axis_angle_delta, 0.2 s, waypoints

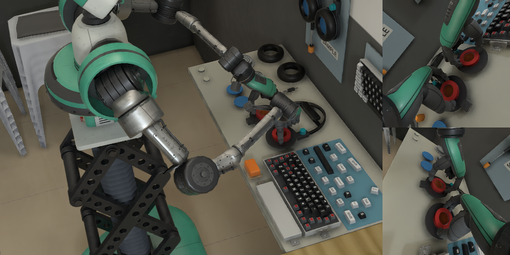R 490 -155 31, 1 -1 -100, 48 88 0, 50, tips 14 13 124, 24 79 125, 6 78 125, -9 41 58, -21 40 53. L 481 -39 31, -1 2 -100, -92 39 1, 51, tips 16 -13 124, 24 -79 125, 7 -79 125, -10 -41 58, -21 -40 53. Base. Camera -58 -1369 1249, 16 73 -66, 95 -29 -9

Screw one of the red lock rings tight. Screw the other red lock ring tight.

right position: 0.0 0.0 -0.1; rotation: 0.00 -0.02 -1.00 22.9; gripper: 3.5; thumb: 0.2 2.2 -0.4; index: -0.1 -1.1 -0.1; middle: 0.0 -1.2 -0.3; ring: -0.1 0.1 -0.1; little: 0.0 0.0 0.0
left position: 0.1 0.0 0.0; rotation: -0.02 0.02 -1.00 22.3; gripper: 3.6; thumb: 0.0 -2.3 -0.4; index: -0.1 1.2 -0.2; middle: 0.0 1.2 -0.3; ring: 0.0 -0.1 -0.1; little: 0.0 -0.1 -0.1
base: 0.0 0.0 0.0
